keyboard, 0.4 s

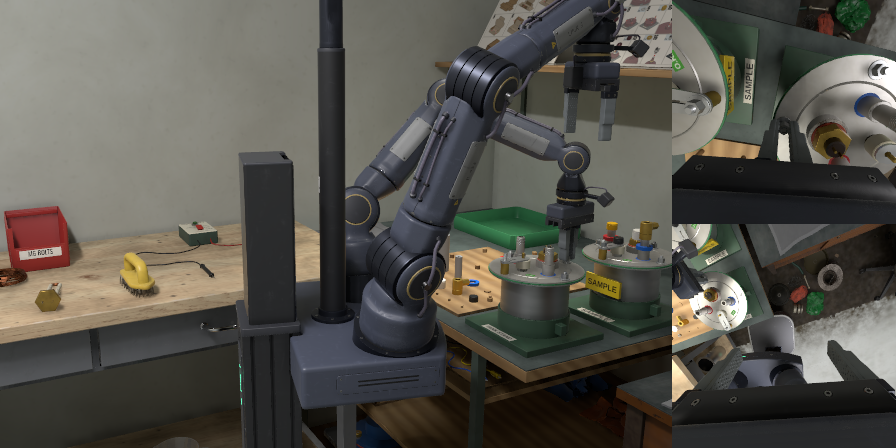R 455 159 1314, 0 100 0, 20 0 -98, 110. L 529 479 1595, 0 100 0, -84 0 -54, 12. Base. Camera 655, 0 25 97, 100 1 0

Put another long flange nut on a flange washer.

L> e48 x12
